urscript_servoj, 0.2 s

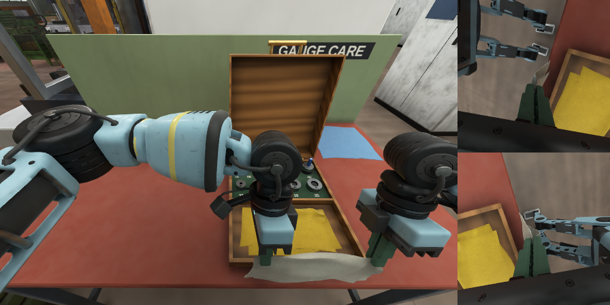R joints 100 68 -74 133 -71 104 -21, 288 -286 147, -34 0 -94, -94 1 34, 2. L joints 116 3 -91 103 -67 84 9, 290 -70 148, -35 -1 -94, 94 1 -35, 3. Torso joints 445. Base. Head 0 41. Camera 176 0 516, 75 0 -66, 0 -100 0
servoj([1.7477, 1.1858, -1.2907, 2.3269, -1.2449, 1.8227, -0.3681]) # right
rq_move(250) # right
servoj([2.0171, 0.0548, -1.5910, 1.7938, -1.1623, 1.4734, 0.1534]) # left
rq_move(249) # left
set_torso([0.445])
set_base([0.000, 0.000, 0.0000])
set_head([-0.0006, 0.7203])

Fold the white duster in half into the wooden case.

servoj([1.7413, 1.1767, -1.2944, 2.3094, -1.2565, 1.8226, -0.3790]) # right
rq_move(252) # right
servoj([2.0120, 0.0557, -1.5948, 1.7792, -1.1661, 1.4768, 0.1382]) # left
rq_move(244) # left
set_head([0.0014, 0.7199])
